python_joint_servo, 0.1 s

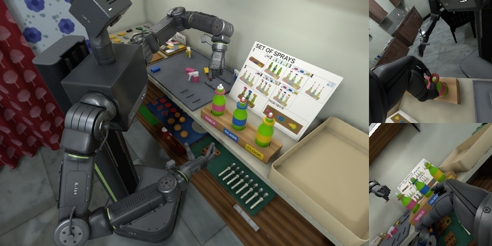R joints -9 47 -21 126 120 -23 10, 375 -71 931, -14 99 0, 99 14 0, 81, tips 13 -10 103, 18 89 104, 3 90 105, -11 90 102, -24 88 86. L joints 110 75 -101 118 128 -74 -52, 381 228 1029, -4 1 -100, 5 100 1, 10, tips 14 -23 91, 15 -54 92, 6 -38 55, -9 -35 49, -18 -34 44. Torso joints 682. Base. Camera 449 -578 1569, -17 68 -71, 98 20 -4
right.servo_j([-0.158, 0.819, -0.361, 2.192, 2.086, -0.399, 0.168])
right.gripper.move(0.081)
right.move_thumb(0.013, -0.010, 0.103)
right.move_index(0.018, 0.089, 0.104)
right.move_middle(0.003, 0.090, 0.105)
right.move_ring(-0.011, 0.090, 0.102)
right.move_little(-0.024, 0.088, 0.086)
left.servo_j([1.924, 1.305, -1.756, 2.059, 2.241, -1.285, -0.910])
left.gripper.move(0.010)
left.move_thumb(0.014, -0.023, 0.091)
left.move_index(0.015, -0.054, 0.092)
left.move_middle(0.006, -0.038, 0.055)
left.move_ring(-0.009, -0.035, 0.049)
left.move_little(-0.018, -0.034, 0.044)
torso.move(0.682)
base.move(0.000, 0.000, 0.000)

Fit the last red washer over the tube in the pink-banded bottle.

left.servo_j([1.921, 1.180, -1.739, 1.970, 2.229, -1.216, -0.782])
left.gripper.move(0.000)
left.move_thumb(0.014, -0.027, 0.089)
left.move_index(0.016, -0.048, 0.090)
left.move_middle(0.006, -0.038, 0.054)
left.move_little(-0.018, -0.035, 0.044)
